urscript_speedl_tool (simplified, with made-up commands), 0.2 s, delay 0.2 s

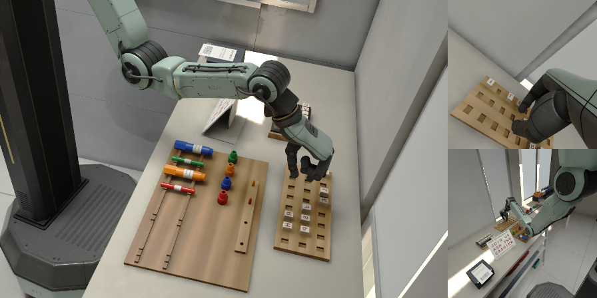R 270 721 736, -1 100 -7, 97 0 -24, 7, tips 20 38 148, 21 76 150, 8 53 89, -13 48 79. Base. Camera 805, 8 67 74, 99 -11 0

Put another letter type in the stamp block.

speedl(in_tool([-0.124, 0.048, 0.081, 0.01, -0.02, -0.01]), a=5)
rq_move(235)
set_thumb([0.000, 0.000, 0.000])
set_index([0.000, 0.000, 0.000])
set_middle([0.000, 0.000, 0.000])
set_ring([0.000, 0.000, 0.000])
set_base([0.000, 0.000, 0.00])
